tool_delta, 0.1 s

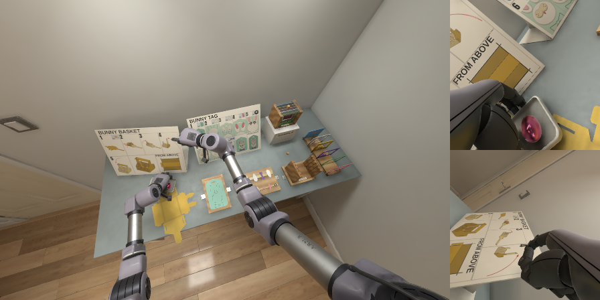R -201 649 416, -33 83 45, -90 -42 12, 0, tips 32 78 94, 26 110 121, 5 40 64, -11 37 59, -27 36 54. L -336 860 248, -16 99 0, -10 -2 -99, 71, tips 15 -7 124, 25 -93 126, 5 -93 125, -15 -93 121, -37 -88 109. Base. Camera 879, 0 87 49, 100 0 0

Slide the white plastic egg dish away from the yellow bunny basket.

R500500500t500500500i500500500m500500500r500500500l500500500 L495505494500500500485t500486500i499508501m500503500r500502500l500500500 B500500500
